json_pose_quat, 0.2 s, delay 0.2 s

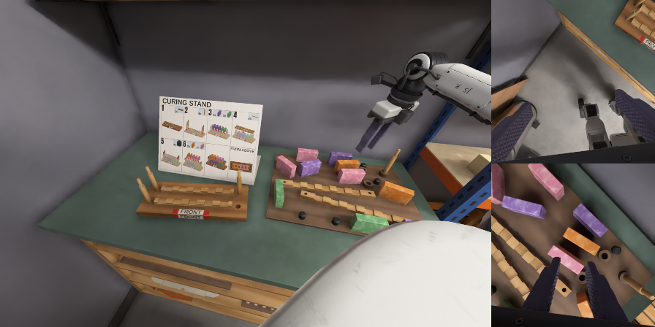R 324 -690 170, 15 -2 -99, -19 -98 -1, 40. L 480 215 405, 0 0 -100, 0 -100 0, 128. Base. Head -36 40. Camera 139 -50 533, 62 -45 -64, -59 -81 0
{"right": {"position": [0.324, -0.690, 0.170], "rotation": [0.004, 0.992, -0.097, 0.078], "gripper": 0.040}, "left": {"position": [0.480, 0.215, 0.405], "rotation": [0.000, 1.000, 0.000, 0.001], "gripper": 0.128}, "base": [0.000, 0.000, 0.000], "head": [-0.627, 0.697]}

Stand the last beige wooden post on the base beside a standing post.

{"right": {"position": [0.284, -0.778, 0.166], "rotation": [0.015, 0.983, -0.156, 0.096]}, "left": {"position": [0.480, 0.216, 0.404], "rotation": [0.000, 1.000, 0.000, 0.000]}}
